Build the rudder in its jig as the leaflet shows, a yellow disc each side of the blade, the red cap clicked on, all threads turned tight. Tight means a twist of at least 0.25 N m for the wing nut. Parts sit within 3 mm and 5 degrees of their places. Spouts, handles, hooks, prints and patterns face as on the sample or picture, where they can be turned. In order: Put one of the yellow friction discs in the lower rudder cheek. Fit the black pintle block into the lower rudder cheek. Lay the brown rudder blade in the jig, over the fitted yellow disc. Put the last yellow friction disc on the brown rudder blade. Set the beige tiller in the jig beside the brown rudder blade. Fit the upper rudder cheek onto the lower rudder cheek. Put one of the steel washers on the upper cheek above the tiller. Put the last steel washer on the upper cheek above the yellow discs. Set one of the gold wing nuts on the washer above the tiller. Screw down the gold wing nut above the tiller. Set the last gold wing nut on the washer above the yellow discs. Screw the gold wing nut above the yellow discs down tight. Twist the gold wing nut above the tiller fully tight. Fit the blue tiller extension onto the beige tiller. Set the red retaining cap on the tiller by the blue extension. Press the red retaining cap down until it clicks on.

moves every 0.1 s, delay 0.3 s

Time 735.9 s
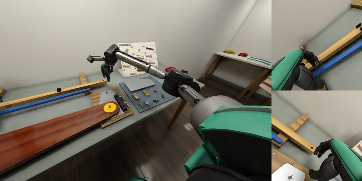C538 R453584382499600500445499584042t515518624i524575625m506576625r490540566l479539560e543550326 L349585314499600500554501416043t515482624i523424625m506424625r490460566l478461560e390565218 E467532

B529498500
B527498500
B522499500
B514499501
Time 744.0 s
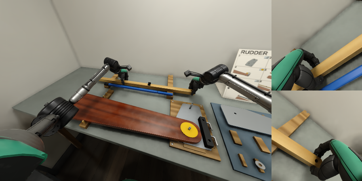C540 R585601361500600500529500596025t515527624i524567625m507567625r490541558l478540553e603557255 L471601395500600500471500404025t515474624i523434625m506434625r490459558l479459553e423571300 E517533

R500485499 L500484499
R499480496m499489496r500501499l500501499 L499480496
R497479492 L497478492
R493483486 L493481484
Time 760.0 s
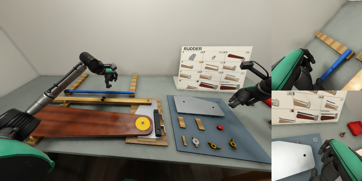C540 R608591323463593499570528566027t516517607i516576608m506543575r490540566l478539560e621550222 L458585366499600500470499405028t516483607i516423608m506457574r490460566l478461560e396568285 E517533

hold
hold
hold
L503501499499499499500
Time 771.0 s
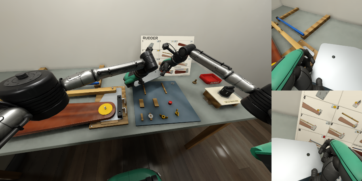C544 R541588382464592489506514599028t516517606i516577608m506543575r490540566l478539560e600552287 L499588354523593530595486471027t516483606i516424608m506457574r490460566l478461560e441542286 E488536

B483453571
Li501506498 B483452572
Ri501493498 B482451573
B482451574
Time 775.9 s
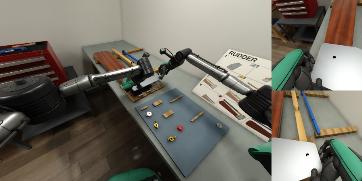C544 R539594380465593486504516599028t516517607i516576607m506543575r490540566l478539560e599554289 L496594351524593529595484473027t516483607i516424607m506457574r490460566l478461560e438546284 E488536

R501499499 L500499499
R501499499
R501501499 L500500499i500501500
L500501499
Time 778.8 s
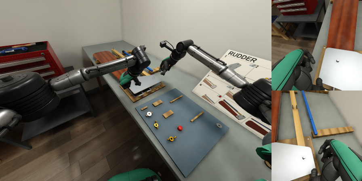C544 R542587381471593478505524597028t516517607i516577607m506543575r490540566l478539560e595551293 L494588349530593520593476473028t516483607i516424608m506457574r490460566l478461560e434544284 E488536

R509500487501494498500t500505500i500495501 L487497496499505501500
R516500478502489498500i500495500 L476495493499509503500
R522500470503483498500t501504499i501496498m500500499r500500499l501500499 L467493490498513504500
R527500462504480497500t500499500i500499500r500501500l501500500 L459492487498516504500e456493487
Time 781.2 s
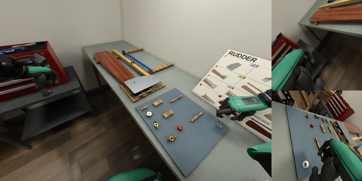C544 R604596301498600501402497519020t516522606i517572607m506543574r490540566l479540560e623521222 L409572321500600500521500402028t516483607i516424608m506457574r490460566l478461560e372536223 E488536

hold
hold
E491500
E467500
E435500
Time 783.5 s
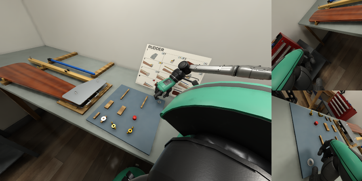C541 R546603346498600499408498460020t516522606i517572607m506543574r490540567l479540560e605522292 L371573256500600500572500430028t516483607i516424608m506457574r490460566l478461560e395537154 E454536

R500507500
R500504500
R500503499
hold
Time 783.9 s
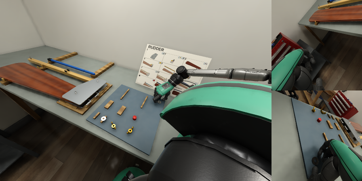C541 R546609346498600499408498460020t516522606i517572607m506543574r490540567l479540560e604524294 L371573256500600500572500430028t516483607i516424608m506457574r490460566l478461560e395537154 E454536

R500500500
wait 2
R500500500
hold
R500501500
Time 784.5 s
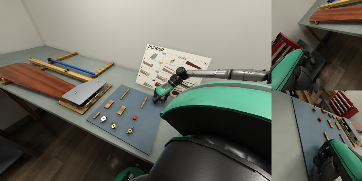C541 R546611346498600499408498460020t516522606i517572607m506543574r490540567l479540560e604524295 L371573256500600500572500430028t516483607i516424608m506457574r490460566l478461560e395537154 E454536

hold
R500501500
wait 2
Rt501505500i500495500
R499501500
hold
Ri500496500
Ri500496500
Rt500502500i500496500
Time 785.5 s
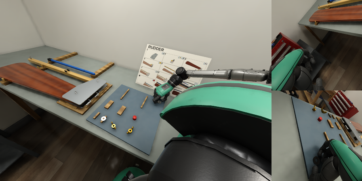C541 R546611346498600500408498460017t517524606i517569607m506543574r490540566l479540560e604524295 L371573256500600500572500430028t516483607i516424608m506457574r490460566l478461560e395537154 E454536

Rt500503500i500496500
Rt500504500i500496500
Rt500504500i500496500
Rt500502500i500500501
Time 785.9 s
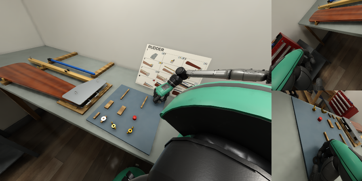C541 R546611346498600500408498460011t517527606i518564607m506543574r490540567l479540560e604524295 L371573256500600500572500430028t516483607i516424608m506457574r490460566l478461560e395537154 E454536

R500501500i500498499r500501499
R500500500t501504498i501496498m500500497r500500497l500500498
R500498500t501505497i501494497
R500495500m500500497r500500497l501500497
R500491500t500506497i501492497m500500497r500500497
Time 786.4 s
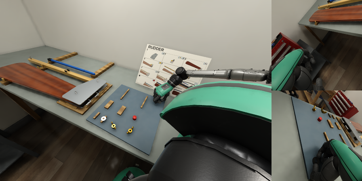C541 R546611346498600500408498460008t517530607i518563608m506543574r490540566l479540559e604524295 L371573256500600500572500430028t516483607i516424608m506457574r490460566l478461560e395537154 E454536

R500484500m500500497r500500497l501501498
R499478500m500500497r500500497l500500498
R496473500
R492471502m500500497r500500497l500500498
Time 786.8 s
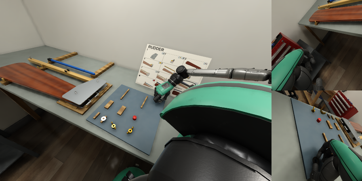C541 R546608346498600499408498460008t518530607i518563608m506544570r490540562l479540556e604524294 L371573256500600500572500430028t516483607i516424608m506457574r490460566l478461560e395537154 E454536

R483475505500501500500
R473482508500502500500m500500497r500501498l500501498
R461491511499503500500
R453496514500503501500
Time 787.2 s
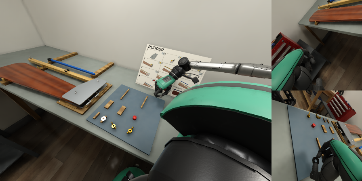C541 R543596346498600500408498461008t518530607i518562608m506544566r491540559l479540554e605522292 L371573256500600500572500430028t516483607i516424608m506457574r490460566l478461560e395537154 E454536

R450499516500503501500m500501499r499501499l500501499
R450500515500504500500
R450499515500504500500
R449499515501504501500t499506497m500501499r500501499l500500499
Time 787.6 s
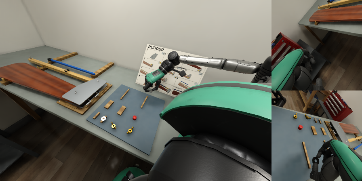C541 R528592350498600499407498464008t518530607i518562608m506544564r491541558l479541552e601525300 L371573256500600500572500430028t516483607i516424608m506457574r490460566l478461560e395537154 E454536

R449500515501504501500
R450500515501504500500
R450499515501504500500
R450499515500504501500
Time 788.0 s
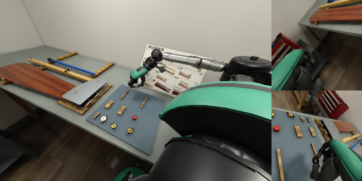C541 R506592357498600499405498469009t518530607i518562608m506545563r490541557l478542551e592533314 L371573256500600500572500430028t516483607i516424608m506457574r490460566l478461560e395537154 E454536

R449499515500504501500
R449500515501504500500e457514520
R450500515501503500500
R450499515501503500500
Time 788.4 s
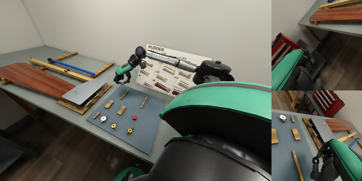C541 R481592364497600499403497475009t517530607i518562608m506545562r490542556l478542551e577543326 L371573256500600500572500430028t516483607i516424608m506457574r490460566l478461560e395537154 E454536

R450500515501504500500
R452501515501504500500
R459504513501503500500
R467506510502502500500
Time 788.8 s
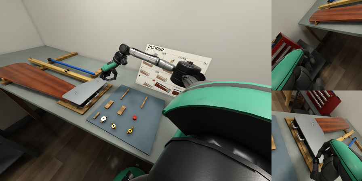C541 R459592370498600499402498480009t517530607i518562608m506545562r490542556l478542551e556549334 L371573256500600500572500430028t516483607i516424608m506457574r490460566l478461560e395537154 E454536

R479507507502502501500
R489507504
R496504502t500505498i501493497r500501500
R500501501t500503498i501495497m500500501
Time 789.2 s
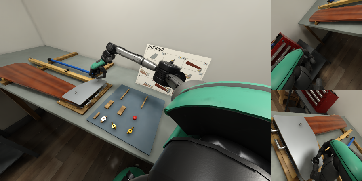C541 R442593375498600499401498484009t517530607i518562608m506545562r490542556l478542551e537551335 L371573256500600500572500430028t516483607i516424608m506457574r490460566l478461560e395537154 E454536

Rt500502499i501495498m500499502r500500501l501500501
Rt500502498m500499503r500499502l501499502
Rr500499502
Ri501496498m500500502r500500502l500499502
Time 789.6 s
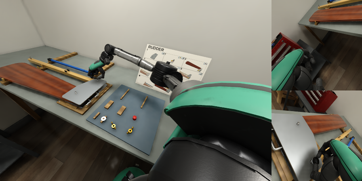C541 R440595376497600500401497485009t517530607i518562608m506545563r490543556l478542551e533552335 L371573256500600500572500430028t516483607i516424608m506457574r490460566l478461560e395537154 E454536

R500501499
R501501498
R501501498
R501501499
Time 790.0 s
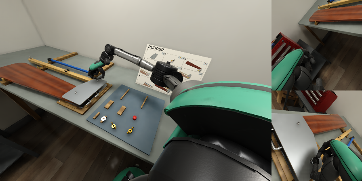C541 R440595376497600500401497485008t517530607i518562608m506544566r490542558l479540553e534552335 L371573256500600500572500430028t516483607i516424608m506457574r490460566l478461560e395537154 E454536

R500501499
R500501499
R500501500
R500502500
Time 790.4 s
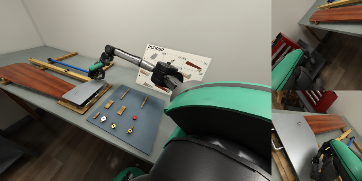C541 R440596375497600500401497485008t517530607i518562608m506544566r490542559l478540554e534552335 L371573256500600500572500430028t516483607i516424608m506457574r490460566l478461560e395537154 E454536

R499502500
R499502500
R500502501
R500503500e500497501
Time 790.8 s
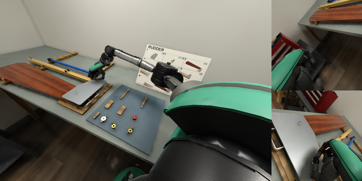C541 R440597375497600500401497485008t517530607i518562608m506544566r490542559l478540554e534552335 L371573256500600500572500430028t516483607i516424608m506457574r490460566l478461560e395537154 E454536

R500503500
R500503500
R500504500
R500503500
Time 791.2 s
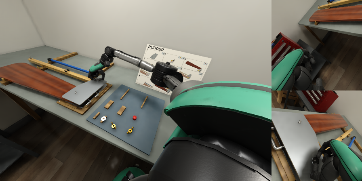C541 R440598375497600500401497485008t517530607i518562608m506544566r490542559l478540554e534552335 L371573256500600500572500430028t516483607i516424608m506457574r490460566l478461560e395537154 E454536

R500502500
hold
hold
hold
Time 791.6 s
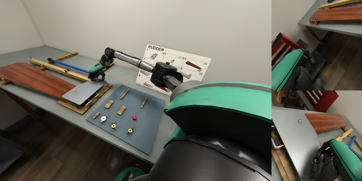C541 R440599376497600500401497485008t517530607i518562608m506544566r490542559l478540554e534552335 L371573256500600500572500430028t516483607i516424608m506457574r490460566l478461560e395537154 E454536

Rt500501499i500498499
Rt501500500i500499500
Rt500499500i500501500
Rt500498500i500502500
Rt499497500i500503500
Ri499504500m500499504r500499503l500500502
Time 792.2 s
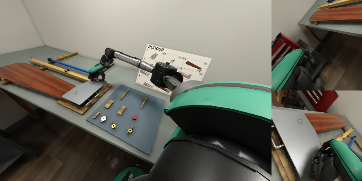C541 R440600376497600500401497485009t518530607i518563608m506544566r490542559l478540554e534552335 L371573256500600500572500430028t516483607i516424608m506457574r490460566l478461560e395537154 E454536

Rm500499505r500499505l500500503
Ri499502499m500500506l500500503
Rm500500504r500499503
R501501500r500500502l500500502
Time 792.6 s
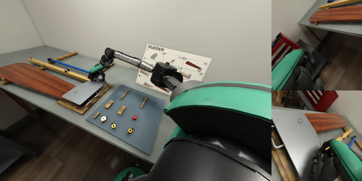C541 R440600376497600500401497485013t517527607i518566608m506544567r490542560l478540554e534552335 L371573256500600500572500430028t516483607i516424608m506457574r490460566l478461560e395537154 E454536

R502502500r500500502
R504501500m500500501r500500501
R505500500l501499501
R504500501l501499501
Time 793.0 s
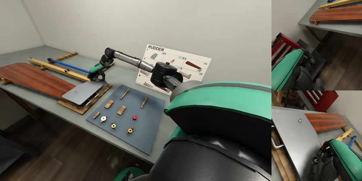C541 R440600376497600500401497485014t517527607i517568608m506543573r490540565l478540557e534552335 L371573256500600500572500430028t516483607i516424608m506457574r490460566l478461560e395537154 E454536

R503500500t500499499
R501500500
R498500500
R494500499i500498500
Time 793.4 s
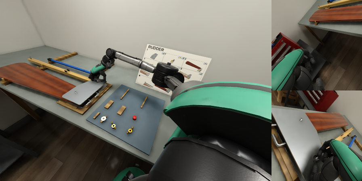C541 R441600376497600500401497485014t517527607i517568608m506543574r490541566l478540559e535553335 L371573256500600500572500430028t516483607i516424608m506457574r490460566l478461560e395537154 E454536

R492500498t500500501i500499500
R491500498
R494500499
hold
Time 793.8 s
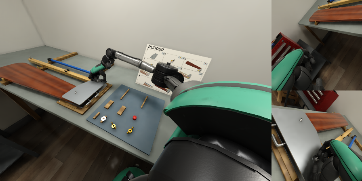C541 R441600376497600500401497485014t517526606i517568608m506543574r490541566l479539559e534553335 L371573256500600500572500430028t516483607i516424608m506457574r490460566l478461560e395537154 E454536

R500500500t500502499
R503499500
R505496500
R504491500
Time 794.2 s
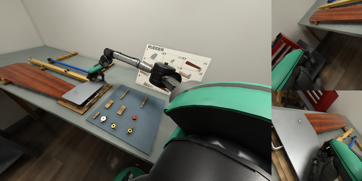C541 R438600375497600500401497485015t517525607i517567608m506543574r490541566l479539559e532553335 L371573256500600500572500430028t516483607i516424608m506457574r490460566l478461560e395537154 E454536

R502485500
R501480501
R500480501
R500482500
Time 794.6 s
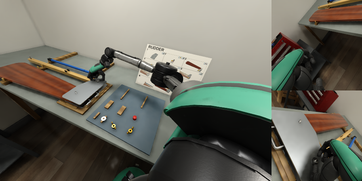C541 R440598375497600500401497485013t517527606i517567608m506543574r490541566l479539559e534552335 L371573256500600500572500430028t516483607i516424608m506457574r490460566l478461560e395537154 E454536

R500488499
hold
hold
hold
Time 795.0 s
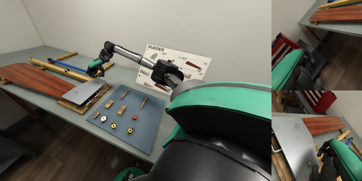C541 R440590376497600500401497485013t517527606i517567608m506543574r490541566l479539559e534549336 L371573256500600500572500430028t516483607i516424608m506457574r490460566l478461560e395537154 E454536

R499489500t500496500i500504500
R499481500
R500486500
R501496499
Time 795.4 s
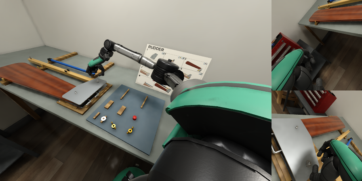C541 R440589375497600500401497485013t517527606i517567608m506543574r490541566l479539559e534549336 L371573256500600500572500430028t516483607i516424608m506457574r490460566l478461560e395537154 E454536

hold
hold
B500501499
B496506492
